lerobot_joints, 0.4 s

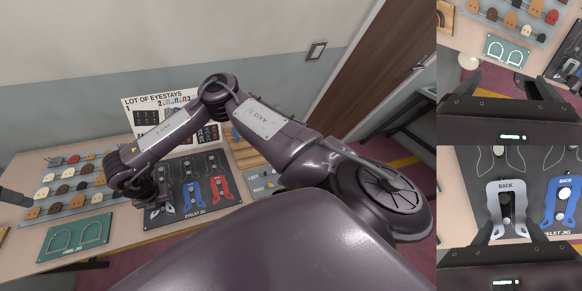R joints 90 -1 -109 94 -71 -1 20, 369 67 46, -1 -1 -100, -28 -96 1, 67. L joints -22 131 22 108 -71 33 129, 446 363 273, 0 0 -100, 0 -100 0, 110. Torso joints 800. Base. Head -31 53. Camera 119 -35 635, 51 -32 -80, -52 -85 0
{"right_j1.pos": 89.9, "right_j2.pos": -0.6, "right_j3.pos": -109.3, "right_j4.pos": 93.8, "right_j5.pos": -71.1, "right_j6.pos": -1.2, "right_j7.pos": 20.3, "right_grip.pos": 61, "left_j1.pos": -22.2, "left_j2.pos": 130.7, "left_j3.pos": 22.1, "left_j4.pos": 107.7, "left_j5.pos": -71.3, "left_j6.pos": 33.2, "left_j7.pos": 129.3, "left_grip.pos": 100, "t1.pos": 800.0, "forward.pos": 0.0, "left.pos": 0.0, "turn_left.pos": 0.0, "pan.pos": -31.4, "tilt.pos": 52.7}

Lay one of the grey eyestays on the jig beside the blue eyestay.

{"right_j1.pos": 88.4, "right_j2.pos": -2.7, "right_j3.pos": -110.3, "right_j4.pos": 90.7, "right_j5.pos": -70.0, "right_j6.pos": -2.0, "right_j7.pos": 19.5, "right_grip.pos": 50, "left_j1.pos": -22.2, "left_j2.pos": 130.7, "left_j3.pos": 22.1, "left_j4.pos": 107.7, "left_j5.pos": -71.3, "left_j6.pos": 33.2, "left_j7.pos": 129.3, "left_grip.pos": 100, "t1.pos": 800.0, "forward.pos": 0.0, "left.pos": -0.2, "turn_left.pos": 0.0, "pan.pos": -31.4, "tilt.pos": 52.7}
